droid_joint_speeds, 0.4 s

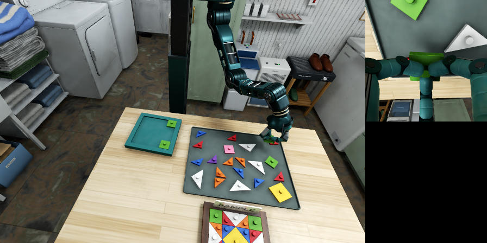R joints 62 47 71 19 -83 153, 385 -497 75, 0 1 -100, -85 52 0, 9, tips 0 -13 135, 11 6 136, -11 6 136. Torso joints 603. Base. Camera 39 -1081 732, -8 68 -73, 99 15 4

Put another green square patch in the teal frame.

[-0.03, 0.02, -0.06, -0.03, 0.03, 0.01, 1.00, 0.000, 0.000, 0.000, 0.000, 0.000, 0.000, 0.000, 0.000, 0.000, 0.000, 0.061, 0.001, 0.081]
